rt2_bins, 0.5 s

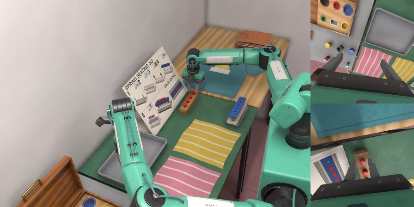R 560 -598 63, -1 0 -100, -99 15 1, 33. L 624 99 260, 0 0 -100, 0 -100 0, 110. Base. Camera 172 901 1200, 30 -73 -62, -94 -33 -6

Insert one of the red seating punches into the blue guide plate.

0 128 128 120 128 128 128 189 128 128 128 128 128 128 0 128 128 128
